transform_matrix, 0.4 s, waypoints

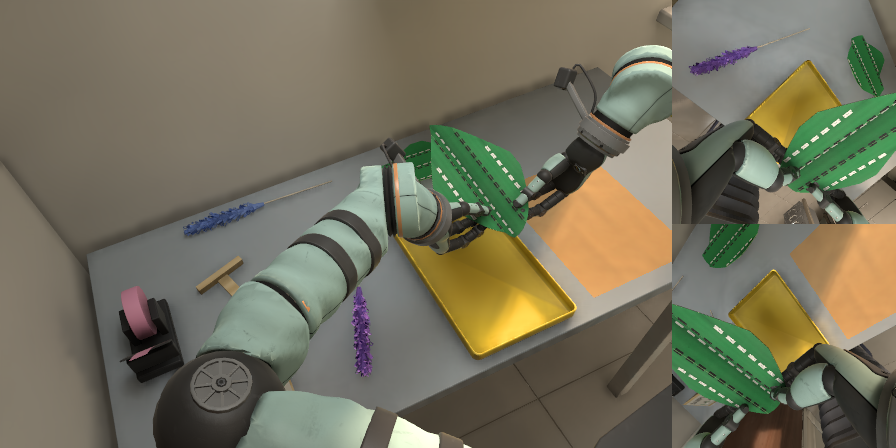R 448 -20 1000, 5 97 -24, -2 -24 -97, 0, tips 12 34 104, 19 42 105, 4 45 105. L 458 40 1001, -5 -97 -24, -1 -24 97, 3, tips 13 -29 104, 18 -44 106, 6 -46 105. Base. Camera 139 402 1569, 57 -27 -77, -51 -85 -8
right matrix: 0.999 -0.017 0.048 0.448 -0.051 -0.244 0.968 -0.020 -0.005 -0.970 -0.245 1.000; gripper: 0.000; thumb: 0.012 0.034 0.104; index: 0.019 0.042 0.105; middle: 0.004 0.045 0.105
left matrix: 0.999 -0.014 -0.048 0.458 -0.050 -0.237 -0.970 0.040 0.002 0.971 -0.238 1.001; gripper: 0.003; thumb: 0.013 -0.029 0.104; index: 0.018 -0.044 0.106; middle: 0.006 -0.046 0.105
base: 0.000 0.000 0.000

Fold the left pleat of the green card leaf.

right matrix: 0.999 -0.015 0.048 0.448 -0.050 -0.233 0.971 -0.020 -0.004 -0.972 -0.234 1.000; thumb: 0.013 0.046 0.100; index: 0.017 0.035 0.103; middle: 0.004 0.041 0.104
left matrix: 0.999 -0.013 -0.048 0.491 -0.050 -0.237 -0.970 0.056 0.001 0.971 -0.238 1.006; gripper: 0.014; thumb: 0.013 -0.026 0.105; index: 0.018 -0.053 0.106; middle: 0.003 -0.053 0.106
